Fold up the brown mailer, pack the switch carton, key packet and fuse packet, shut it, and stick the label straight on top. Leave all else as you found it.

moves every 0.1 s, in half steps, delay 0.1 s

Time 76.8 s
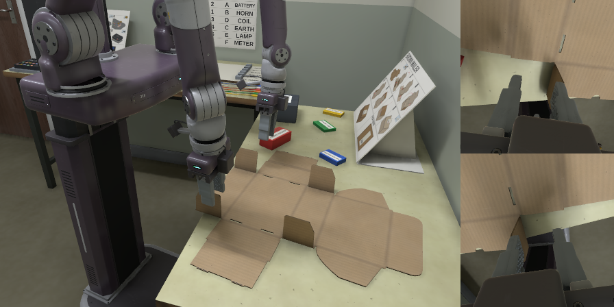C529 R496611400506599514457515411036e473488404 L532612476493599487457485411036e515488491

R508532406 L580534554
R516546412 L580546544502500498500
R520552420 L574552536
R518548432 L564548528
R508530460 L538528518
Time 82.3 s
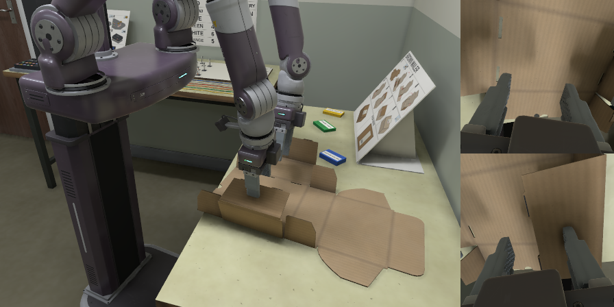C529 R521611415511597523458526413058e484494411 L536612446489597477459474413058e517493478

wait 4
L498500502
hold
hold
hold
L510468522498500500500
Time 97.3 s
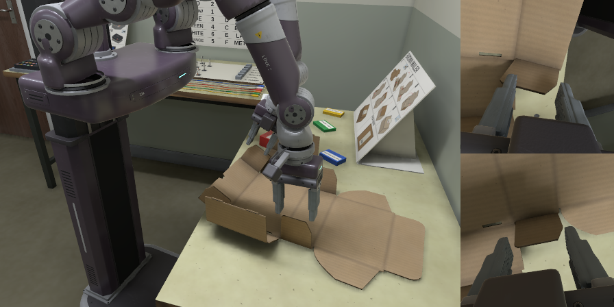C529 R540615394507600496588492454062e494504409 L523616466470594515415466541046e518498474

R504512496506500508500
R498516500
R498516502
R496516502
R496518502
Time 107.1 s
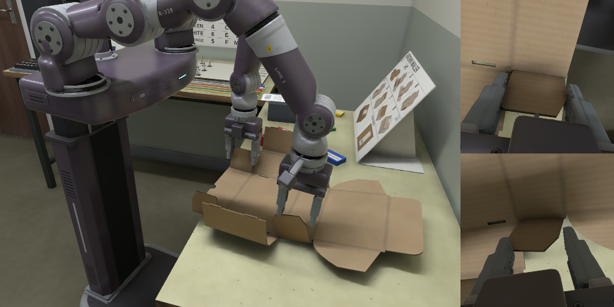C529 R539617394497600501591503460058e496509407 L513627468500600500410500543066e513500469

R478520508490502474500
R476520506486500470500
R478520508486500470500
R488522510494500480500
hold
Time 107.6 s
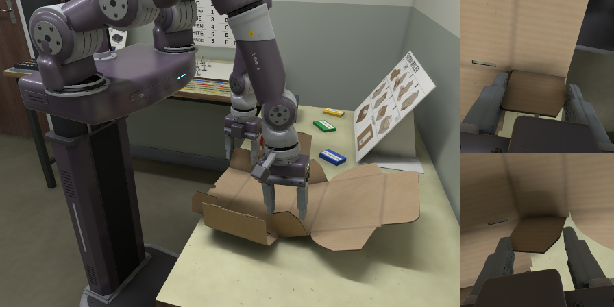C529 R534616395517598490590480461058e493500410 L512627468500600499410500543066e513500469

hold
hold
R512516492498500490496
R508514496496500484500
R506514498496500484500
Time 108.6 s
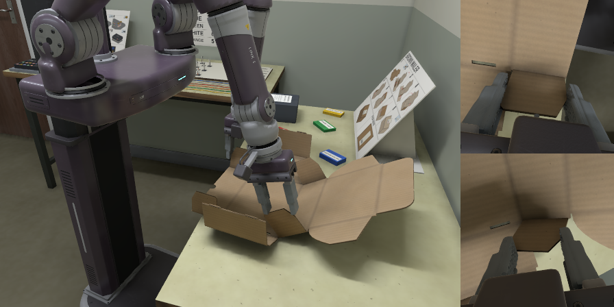C529 R532616397531594486586466462050e484500414 L512627469500600500410500543066e513500469

R488516506502502498500e478520506
R482512508504500506500e492508502
R476510510506500514500
R472508510508500518500
R472508508508500520489
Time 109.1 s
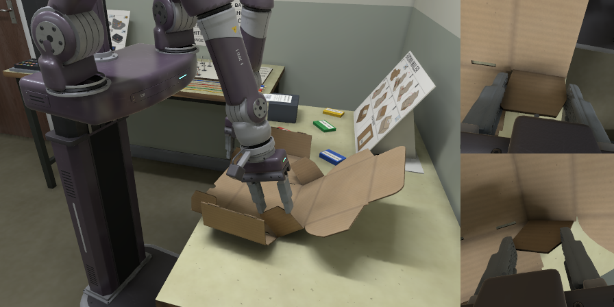C529 R529616399529595487586468461052e481501415 L512627469499600500410499544066e513500468

R478508506508500518500
R476514506506502516500
R478516502504502514500
R474516506506500516490
R472516510510500520500
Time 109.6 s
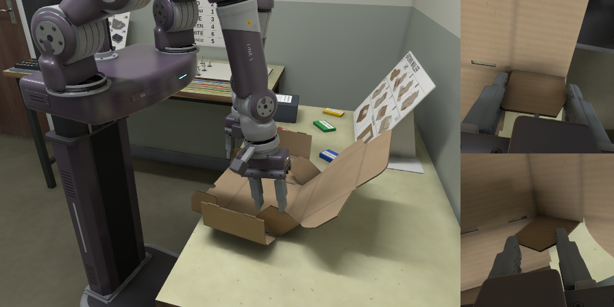C529 R527615399519598491589479460042e491495412 L512627469499600500410499544066e513500468

R474518512512500524490
R478520510512500524500
R484522508512500520493
R486524508510500516500
R488524506506500512500
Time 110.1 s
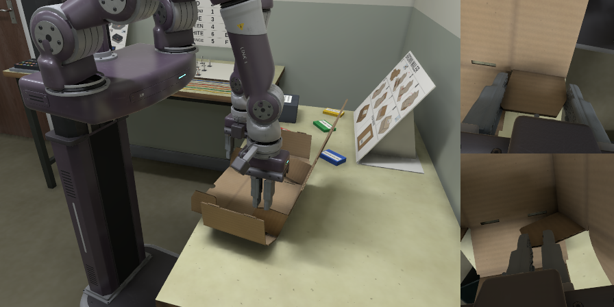C529 R522616402503600498591497459015e491496411 L512627469499600500410499544066e513500468

hold
R498520502
hold
hold
R502518498502500502500
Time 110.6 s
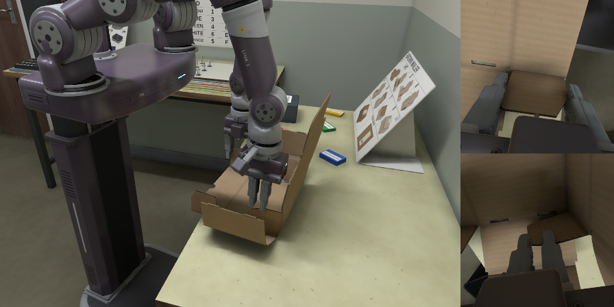C529 R520616403498600500591502459014e492498411 L512627469499600500410500544066e513500468

hold
hold
L502502500500500498514
hold
L502498498
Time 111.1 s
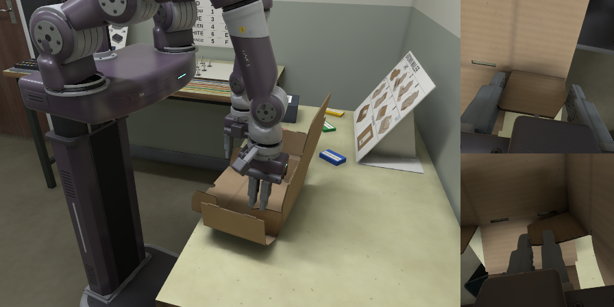C529 R520616402497600500591503459014e492498410 L512627469500600500410500543080e513500468

L502480498
R502518500 L502462498
R500518500 L502452498
R498516502 L500452500502500502488
R496516502 L488468502502498502500
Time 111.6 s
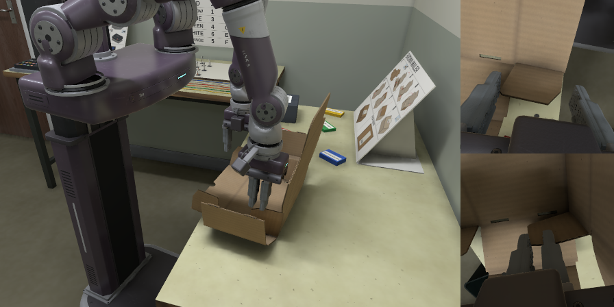C529 R520616403497600500591503459014e492498411 L512622469501600500410501543080e511493471

R494514502 L476488504500496500500
L480498504500496500500
Re504510498 Le490500508
hold
Re504510496 L506504498500500500485e496506510
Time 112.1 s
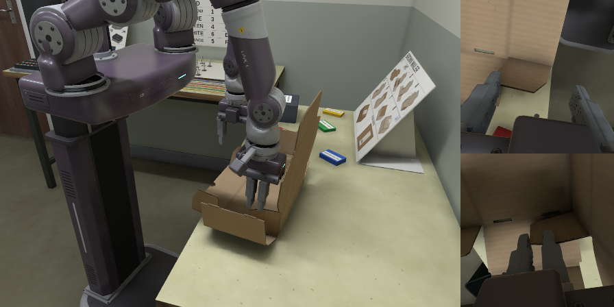C529 R518617403497600501591503459015e492497411 L509616470500600500409500541069e507489472

L512508494
L510510494
L504512498498500498500
L502514500498500496500
L502516500498500494500
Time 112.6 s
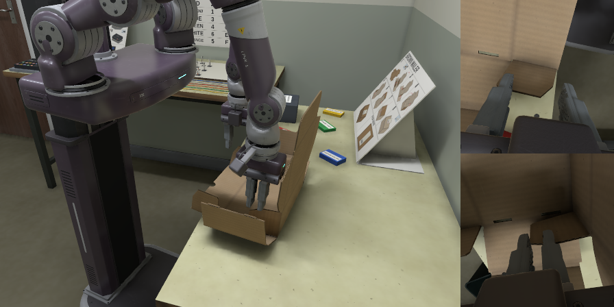C529 R519617403497600501591503459015e492497411 L510618469501600499409501541054e507491473

L502518498
L504520496
L508518494
L512518494
L516518492
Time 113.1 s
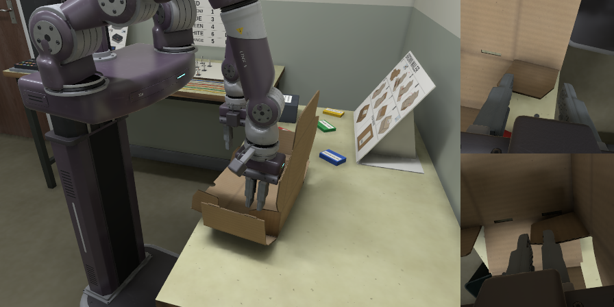C529 R518617403497600501591503459015e492498411 L511619469505600498409506541053e506492472

L520518490502502508500
Re502506496 L522516490506502514500e514518508
L520516490510500524500e520520508
L518516492514500530500e528526502
L518516490516502534500e532534500
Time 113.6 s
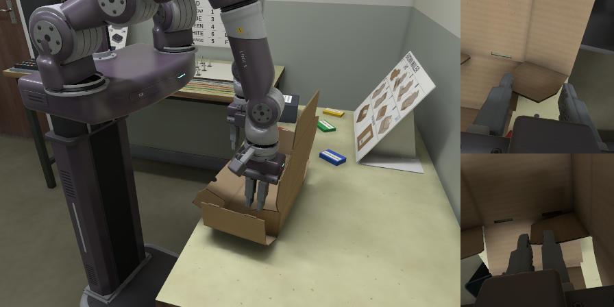C529 R518617403497600501591503459015e492498411 L515618467499600500409499541054e509492473

L508516498512500528500e528530496
L498518502506500516500e518524496
Le510518496
hold
L490518504502500508496
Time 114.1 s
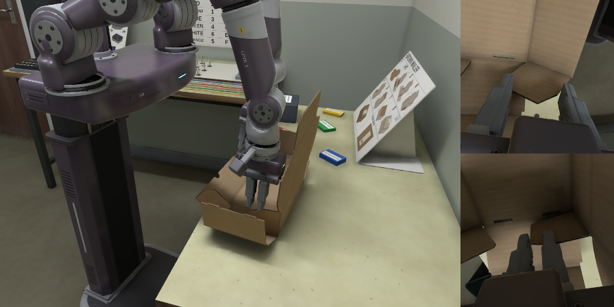C529 R518617403497600501591503459015e492498411 L519618465485599507410484541054e513494474

L494514502506500516500
L498510500512500528492
L504510496514500532500
L508512496512500530496
L510514496510500524500
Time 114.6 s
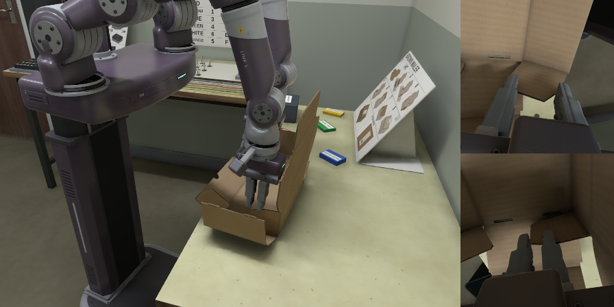C529 R518617403497600501591503459015e492498411 L519617464472595513413470539043e516497473

L510516494506500518500
L512518492504500510500
L514518492
L518516492496500496500
L522512488490500486500
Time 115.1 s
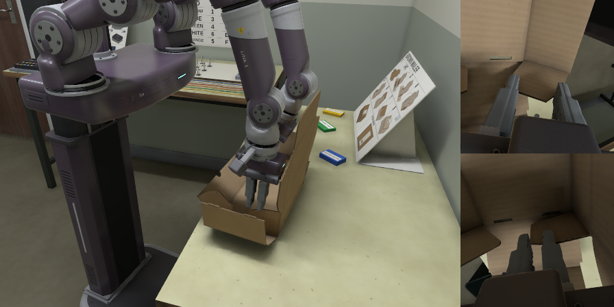C529 R518617403497600501591503459015e492498411 L522617463460589519418455537042e520505472

L524512488486500474500
L522514488484500468503
L520514488482500462500
L520514488480500458506
L520516488482500464500
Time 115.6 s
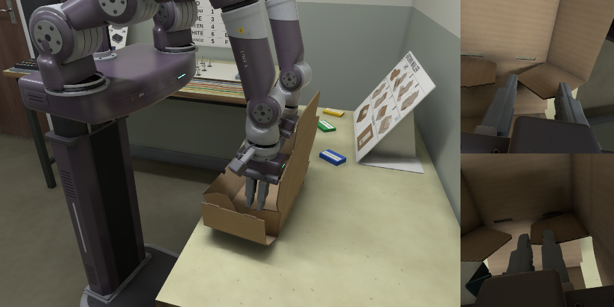C529 R518617403497600501591503459015e492498411 L529617460480597510411478540044e517498473

L520520488486500474505
L522522490490500482500
L520524490492500486500
L514524494
L508522498
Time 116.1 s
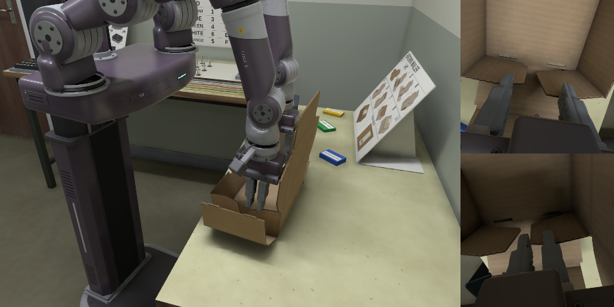C529 R518617403497600501591503459015e492498411 L534617457500600500409500542053e514495474

L500522502500498500500
L496522504502498504500
hold
hold
L496522502
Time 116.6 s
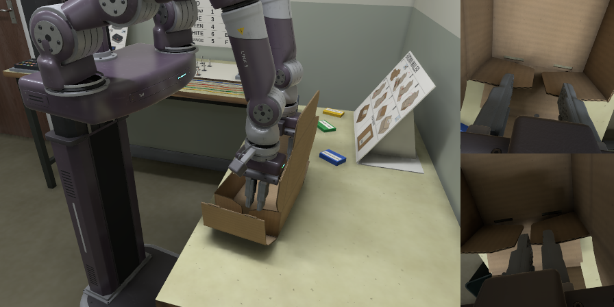C529 R518617403497600501591503459015e492498411 L537618456500600500409500541053e515497473

L500520502
L502520500
R504504500502502500495 L504520500
R502474500502504500500
R498442498502510502500
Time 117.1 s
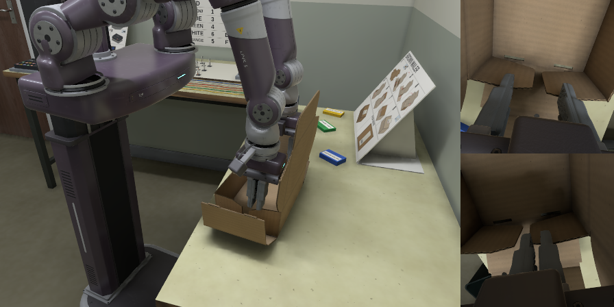C529 R518617403497600501591503459010e492498411 L537618456500600501409500541052e516497473

R494434494502534504500 L502522498
R486448492504558504500
R482462490504570506500
R482472488506574506490
R482480484508574506500
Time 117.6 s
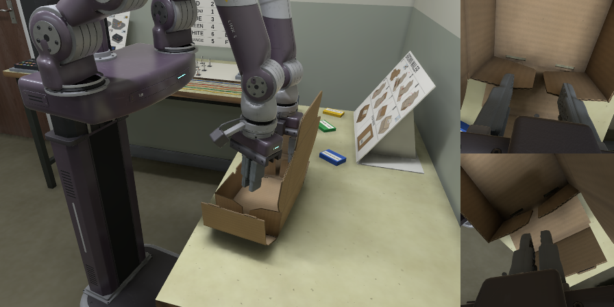C529 R515602401496600506565507424010e485487409 L537618456501600500409501541052e515497474

R480484476510572506500
R476492460514570504500
R474500444518570502500
R472506436522570502500
R474510434522568500500
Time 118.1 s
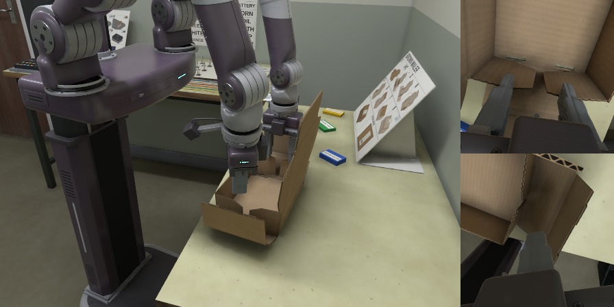C529 R508600391502598520503520402000e478484399 L537618456501600500409501541053e515497473

R478528442524562498500 L500522500
R484548456526552496500
R494574482524532496500
R504590506520512494500
R508594516516502492500
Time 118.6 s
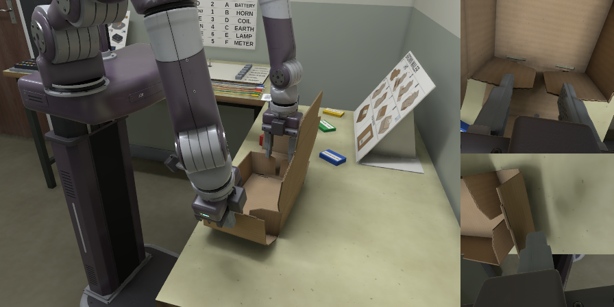C529 R503612380517591539462543418000e473496379 L537618456501600500409501541053e515497474

R506582514510500494500
R504550508504500496500
R502518504
hold
hold
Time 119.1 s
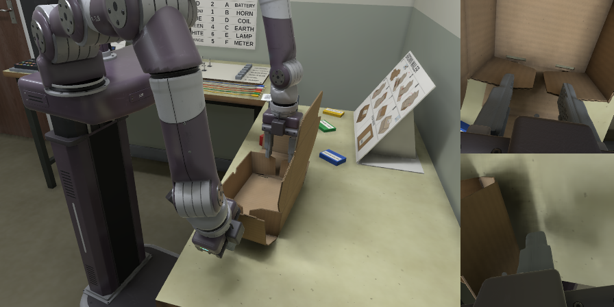C529 R504626382521587545463550421000e475512373 L537618456501600500409501541053e515497474

hold
hold
R506502502
hold
R506500500
hold
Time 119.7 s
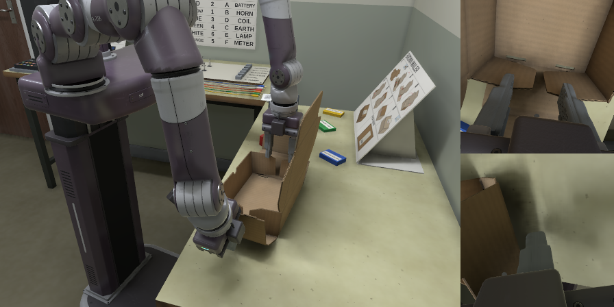C529 R504627382521587545464549421000e476512374 L537618456501600500409501541053e515497474

hold
hold
R510502516500498500500
R516502530
R516486532490500506500
R514468526478500510500
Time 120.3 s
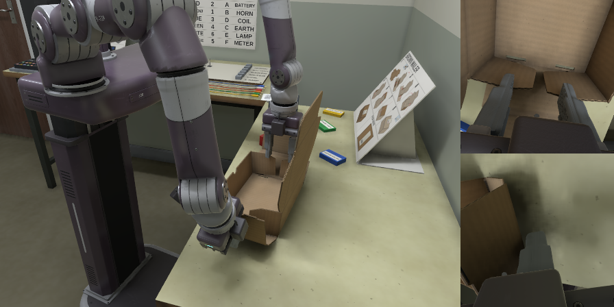C529 R506627385521587545464550421000e478512376 L537618456501600500409501541052e515497474

R514456528470500514500
R516452534464500518500
R522456542464498518500
R524464548466498516510
R522476542468500514500
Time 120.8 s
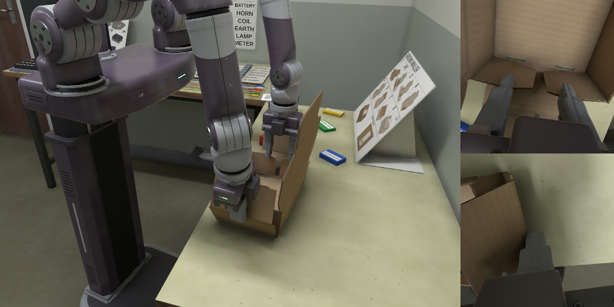C529 R509616394509598520460522411000e484496394 L537618456501600500409501541052e515497473

R518488532472500512515
R516494522482500508500
R514500518494500504513
R512506520
R510510522502500500508
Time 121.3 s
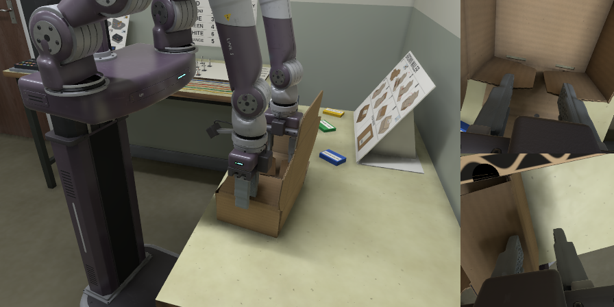C529 R513612401500600500458500409037e489492410 L537618456501600500409501541053e515497473

R500514526502500506500
R488518530504500512500
R480524528508500516500
R478526522510498520488
R478528514512498526500
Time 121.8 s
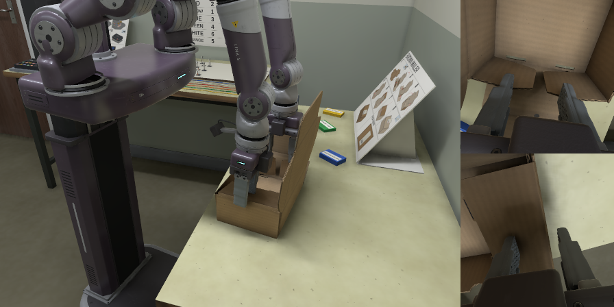C529 R512616409493600503458500409046e492495413 L537618456501600500409501541053e515497473

R476532508514500530500
R476536506514500526500
R476538508510500524500
R482536506508500520500
R488532502508500518492
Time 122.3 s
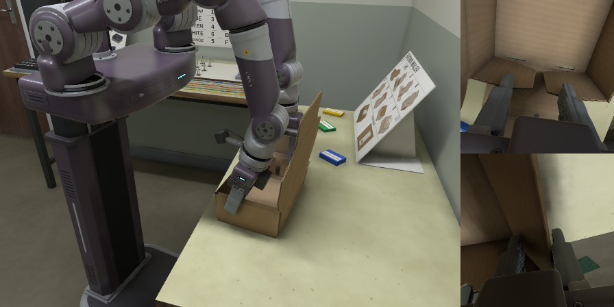C529 R507623411473595513459500409034e496507411 L538618456501600500409501541053e515497474

R492524496
R494520494502500504486
R496518496
R498518498
hold
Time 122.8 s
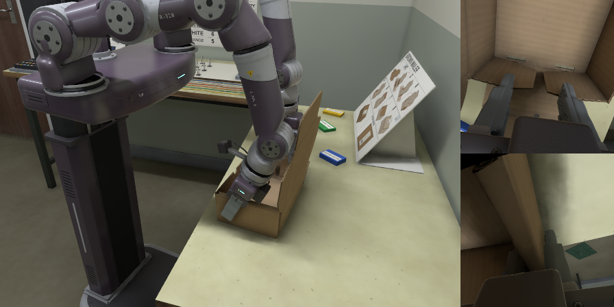C529 R504629411463591517459501409019e498515409 L538618456502600500409501541052e515497473

R500508498
hold
hold
hold
R502504498498500500496
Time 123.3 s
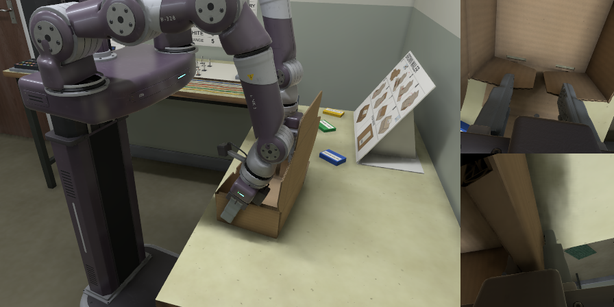C529 R504630411463591517459500409018e498516409 L538618456501600500409501541052e515497474

hold
R502502500500500500500
R502502500500500500496
hold
hold
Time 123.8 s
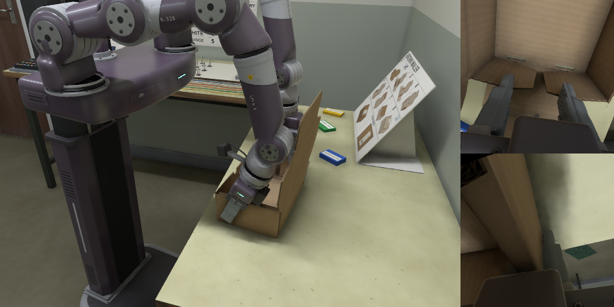C529 R503630410463591517459501409015e498516408 L538618456502600500409501541052e515497474

R502502500498500500506
R502502500498500498500
R504504500
R502506500500500500500
R502510502500500502500
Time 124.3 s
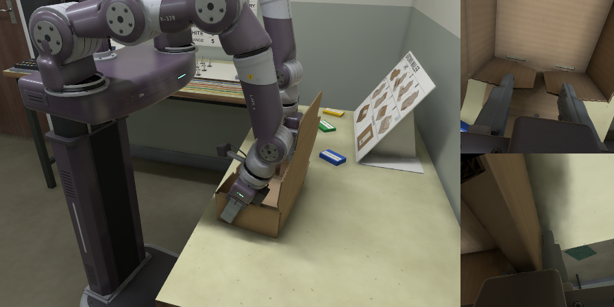C529 R503631410464592517459500409014e498516409 L538618456502600500409501541052e515497474

R500512502502500506500
R500516502502500508500
hold
hold
R500514502502500504506
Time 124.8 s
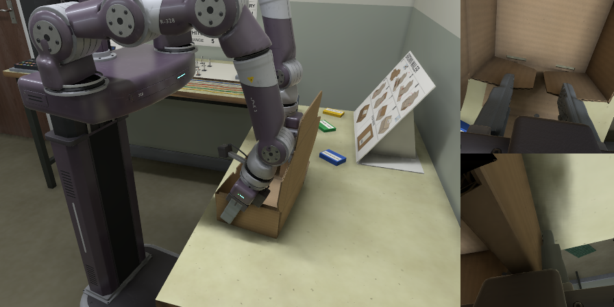C529 R503631410462591517459500409014e498517408 L538618456502600500409502541052e515497473

hold
R500514504502500506500
R500516504504500508500
R498518504504500510500
R498518504504500510521
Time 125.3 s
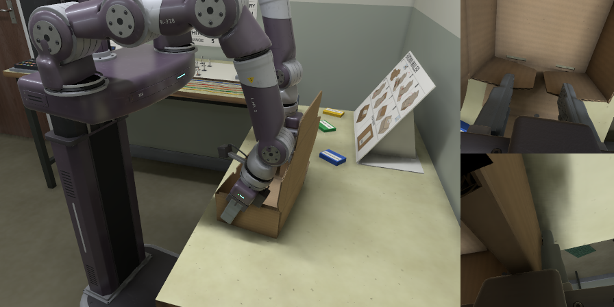C529 R503631410462591518459500409013e498517408 L538618456502600500409502541052e516497473

hold
hold
R498514502504500510500
hold
R494514498498496514500
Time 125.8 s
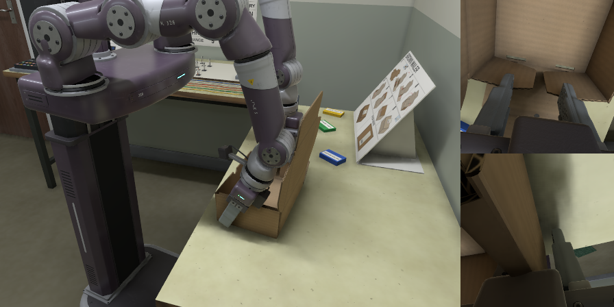C529 R503632411462591518458500409034e498518408 L537618456502600500409501541053e515497473

R492514492492492518500
R492516490490490520500
R490518490492490520500
R490520492496492520500
R490522492
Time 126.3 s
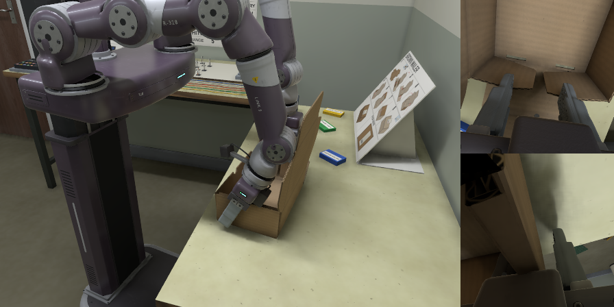C529 R503631410458590511461493408036e499519410 L538618456501600500409501541053e516497473

R488524494500494520500
hold
R488526494502494520500
R490524494502494518500
R494516498506498510500
R498510502508502502500
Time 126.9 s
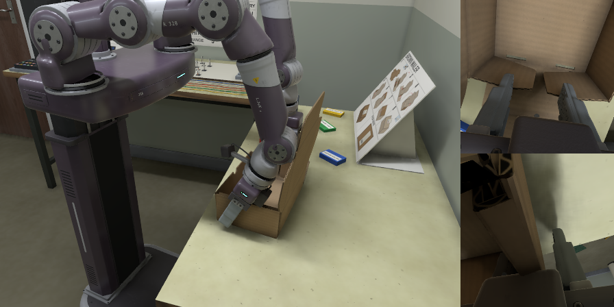C529 R503631410457590511462493408036e499519411 L538618456501600500409502541053e516497473

R496508502506502502500
R496506500
hold
hold
R492502496496500504500
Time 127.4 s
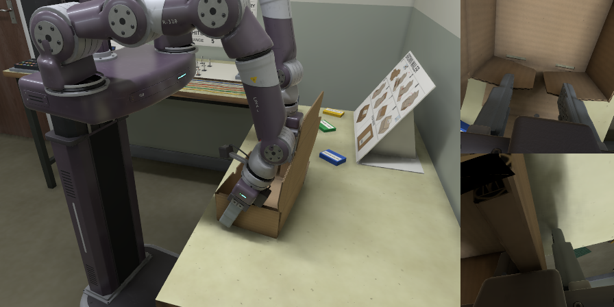C529 R504632410461591514461497408034e498518410 L538618456501600500409501541053e515497474

R490498492490498502496
R490498490488494506500
R492500490488494508496
R496502494494496508500
R496508498500498508497
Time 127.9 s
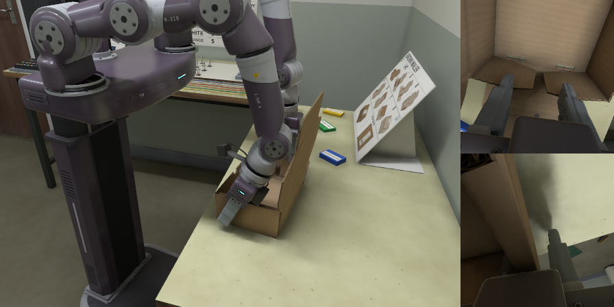C529 R502631408458591505463488408027e499517412 L538618456501600500409501541052e515497474

hold
hold
hold
R494510496500498506500
R492514496502498510500
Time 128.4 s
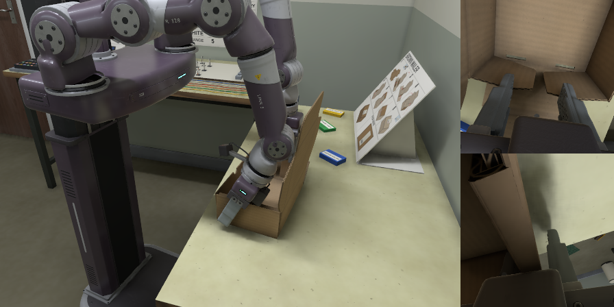C529 R502631408456590505464487408024e499518412 L538618456501600500409501541053e515497474

R492518498502498512500
R492520498504500514500
R490522498504500514500
R490524496504498516500
hold
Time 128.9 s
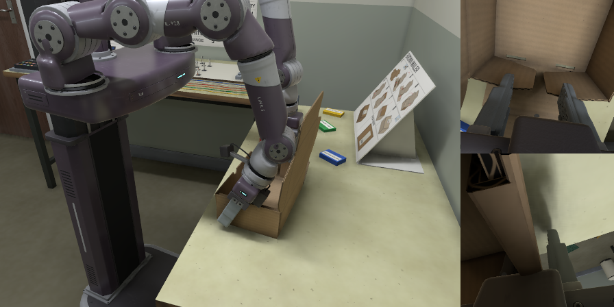C529 R502632409455589505464487408024e499519412 L538618456501600500409501541052e516497473

hold
R492518498504500512500
R494512500506502506500
R498504504510504500500
R500498508514508496510
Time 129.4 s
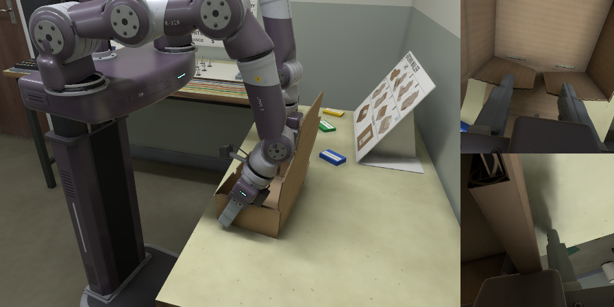C529 R502632409456590505464488408024e499519412 L538618456501600500409501541052e515497473

R500496508514508496500
R502498506510506498500
R504500504506504500500
hold
R502500500
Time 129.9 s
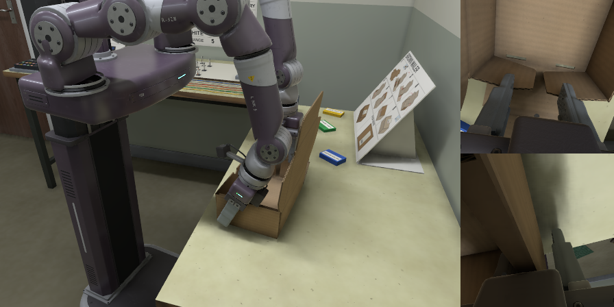C529 R502631410462591515459497409034e498517409 L538618456501600500409501541052e515497474

hold
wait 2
R500500498
R498502498
hold
hold
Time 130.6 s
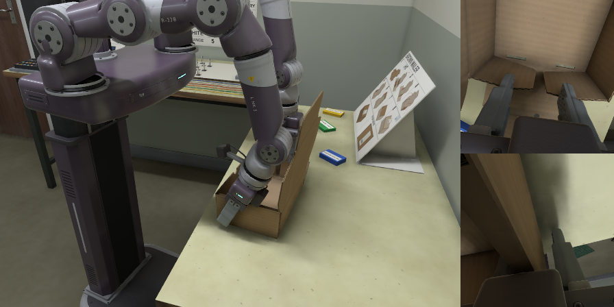C529 R502631410462591516459498409034e498517409 L538618456501600500409501541052e515497474

R500504500502500502500
R498508502504500506500 L498514500
R498510502504500508500 L498484500500500504500
R498512500 L500450502500492504483
L502432506500468506500
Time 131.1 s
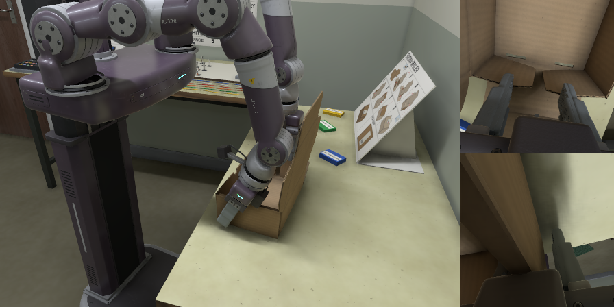C529 R502632410461590516459499409034e498517409 L538615456500600500408500540054e515496474

L500438514500444508462
R494510502 L500450516500432510500
L502460518500428512460
R494510502504500510500 L504468522500426512476
L508474528498426512500
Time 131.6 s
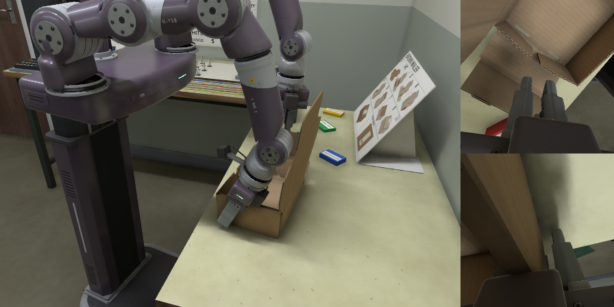C529 R503632410461591516459499409034e498517409 L538601460493600498401492486000e512485481

L514488542492428514500
L520498554488430516500
L526504560486432518500
L528508560486432518500
L524526554484436518500
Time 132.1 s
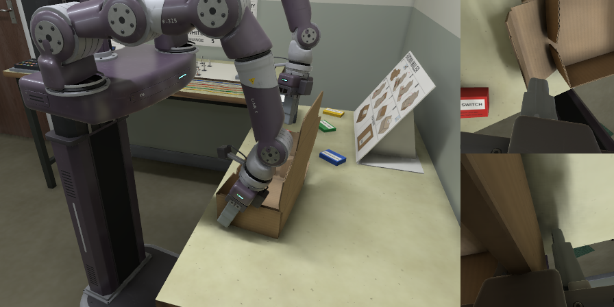C529 R503632410461591516459499409034e498517409 L544599473485597480433475430000e518483494

L518546540482446518500
L506570516482468514500
L496590494484488508500
L492594486
L492582486
